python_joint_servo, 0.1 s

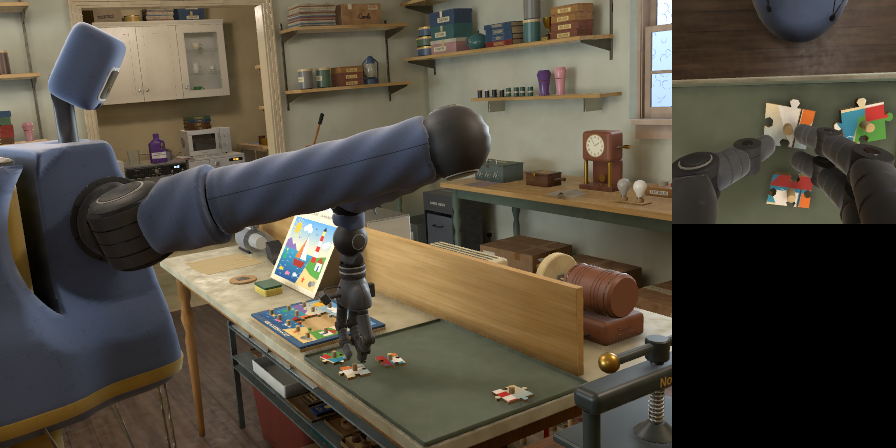R joints 108 47 -118 132 -71 -1 98, 560 -226 60, 0 2 -100, 27 96 2, 17, tips 0 -21 177, 15 19 178, -15 18 178. Torso joints 642. Base. Camera -373 -1386 656, 60 78 -20, 78 -62 -8
arm.servo_j([1.885, 0.816, -2.052, 2.306, -1.231, -0.011, 1.712])
arm.gripper.move(0.017)
arm.move_thumb(0.000, -0.021, 0.177)
arm.move_index(0.015, 0.019, 0.178)
arm.move_middle(-0.015, 0.018, 0.178)
torso.move(0.642)
base.move(0.000, 0.000, 0.000)

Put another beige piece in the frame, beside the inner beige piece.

arm.servo_j([1.880, 0.813, -2.053, 2.305, -1.231, -0.016, 1.714])
arm.move_thumb(0.000, -0.022, 0.176)
